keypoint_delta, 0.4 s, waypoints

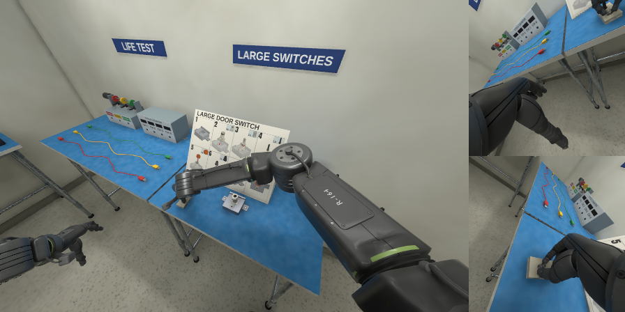R -210 539 361, 0 100 0, -64 0 77, 3, tips 13 29 104, 13 51 105, 6 37 62, -8 34 55, -18 33 50. L -451 527 191, 0 100 0, 17 0 -99, 81, tips 13 10 103, 18 -89 104, 3 -90 105, -11 -90 102, -24 -88 86. Base. Head -10 40. Camera 563, 0 65 76, 100 1 0

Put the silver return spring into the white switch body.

R501487500498500503504500496t500503499i500498499m500500497r500501498l500500498 L500500500 B500500500 E500500
